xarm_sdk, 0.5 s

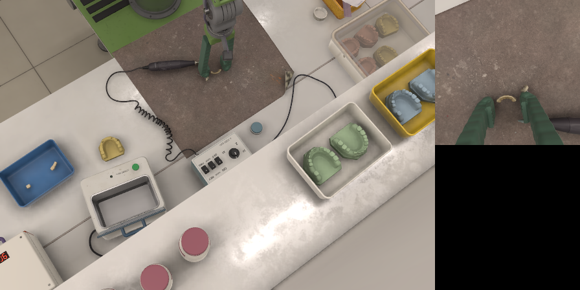R 500 -71 22, 0 0 -100, -25 -97 0, 44. Camera 1014 -530 1356, -22 23 -95, 58 81 6
arm.set_servo_cartesian([499.7, -71.5, 22.1, 180.0, 0.3, -14.3])
arm.set_gripper_position(265)

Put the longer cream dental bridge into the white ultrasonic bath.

arm.set_servo_cartesian([501.0, -71.7, 20.1, 180.0, 0.2, -14.5])
arm.set_gripper_position(205)
